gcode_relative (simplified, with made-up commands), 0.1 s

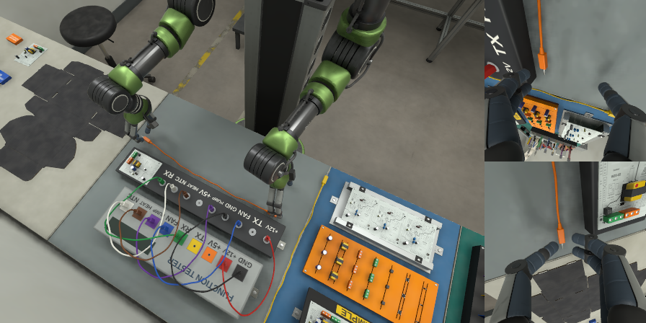R 377 -281 49, 20 -12 -97, 97 -12 21, 20, tips 0 -19 146, 12 18 147, -12 18 146. L 356 234 44, 20 31 -93, -97 -3 -22, 104, tips 0 61 146, 12 -60 147, -12 -60 147. Base. Camera 612 238 796, -37 -21 -91, -47 88 -1

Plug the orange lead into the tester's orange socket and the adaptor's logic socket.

T1 G91 G1 X0.0 Y0.0 Z0.0 A0.0 B0.0 C0.0 S20.1
T2 G91 G1 X-0.3 Y0.4 Z-3.7 A0.0 B0.7 C-0.2 S105.1
